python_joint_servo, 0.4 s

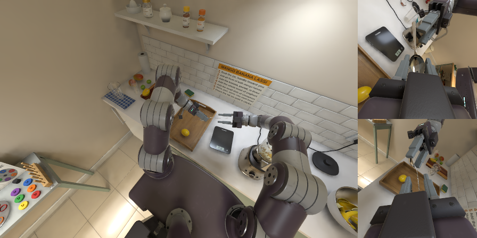R joints -6 52 32 54 -109 -81 2, 496 70 1239, -25 91 -33, 70 40 59, 34. L joints 24 37 31 90 -113 -71 66, 450 151 1232, 15 -89 -44, -65 -42 63, 41. Torso joints 994. Base. Head 35 56. Camera 3 42 1858, 46 32 -83, 57 -82 0
right.servo_j([-0.112, 0.910, 0.563, 0.949, -1.907, -1.414, 0.036])
right.gripper.move(0.034)
left.servo_j([0.422, 0.654, 0.535, 1.577, -1.975, -1.241, 1.158])
left.gripper.move(0.041)
torso.move(0.994)
base.move(0.000, 0.000, 0.000)
head.move(0.608, 0.976)

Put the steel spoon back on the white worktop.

right.servo_j([-0.036, 0.909, 0.534, 0.937, -1.967, -1.478, 0.057])
left.servo_j([0.424, 0.654, 0.535, 1.577, -1.976, -1.242, 1.158])
left.gripper.move(0.036)
head.move(0.609, 0.974)
